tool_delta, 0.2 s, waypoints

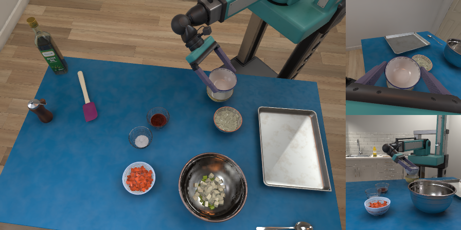R 205 823 588, 64 55 -53, -64 0 -77, 113. Camera 1826, 0 89 46, 100 0 0

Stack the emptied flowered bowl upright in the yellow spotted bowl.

R487500508500500500490
